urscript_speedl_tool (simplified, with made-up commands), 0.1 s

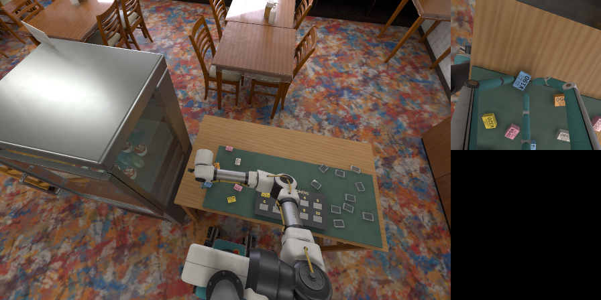R -97 1083 390, 0 100 0, 45 0 89, 44, tips 0 -38 199, 21 12 199, -21 13 200. Base. Camera 1127, 0 88 48, 100 0 0

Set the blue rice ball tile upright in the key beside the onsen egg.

speedl(in_tool([-0.008, 0.001, 0.030, 0.00, 0.00, 0.00]), a=5)
rq_move(190)
set_thumb([0.000, 0.000, 0.000])
set_index([0.000, 0.000, 0.000])
set_middle([0.000, 0.000, 0.000])
set_base([0.000, 0.000, 0.00])
